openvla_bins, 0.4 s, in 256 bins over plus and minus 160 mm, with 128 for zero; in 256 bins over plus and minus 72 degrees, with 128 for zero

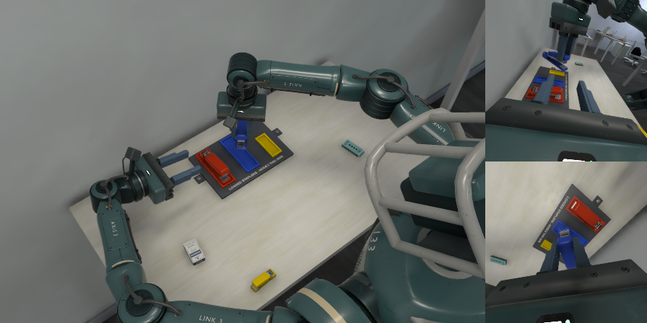R -3 -70 1251, -1 59 81, -100 -6 3, 26. L -124 3 1186, 81 -36 46, 57 66 -49, 44. Base. Camera 1124, -1 -58 -81

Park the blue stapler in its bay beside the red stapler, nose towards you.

132 128 139 129 106 96 54 128 128 128 128 128 128 103 128 128 128
